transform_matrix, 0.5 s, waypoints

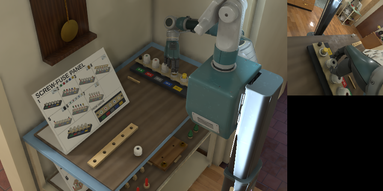R 477 -373 107, 1 2 -100, -60 80 1, 30, tips 15 24 125, 24 70 126, 6 67 125, -10 41 66, -21 39 59. Base. Camera -353 931 1309, 46 -58 -67, -79 -62 0
matrix: -0.802 -0.597 0.006 0.477 -0.597 0.802 0.016 -0.373 -0.015 0.009 -1.000 0.107; gripper: 0.030; thumb: 0.015 0.024 0.125; index: 0.024 0.070 0.126; middle: 0.006 0.067 0.125; ring: -0.010 0.041 0.066; little: -0.021 0.039 0.059
base: 0.000 0.000 0.000

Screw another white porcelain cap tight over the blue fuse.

matrix: -0.976 0.218 0.006 0.475 0.218 0.976 0.002 -0.374 -0.005 0.003 -1.000 0.106; gripper: 0.012; thumb: 0.017 0.045 0.119; index: 0.022 0.058 0.123; middle: 0.006 0.058 0.122; ring: -0.010 0.041 0.061; little: -0.020 0.039 0.055
